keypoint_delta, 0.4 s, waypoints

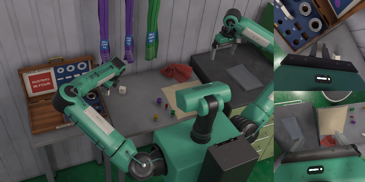R 459 963 1254, 0 100 0, -91 0 -40, 110. L -136 1198 1217, -32 94 13, 40 1 91, 18. Base. Camera 1282, 2 70 71, 100 -3 0

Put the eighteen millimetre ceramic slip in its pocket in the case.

R500500500 L468496477481500460508500489 B500500500
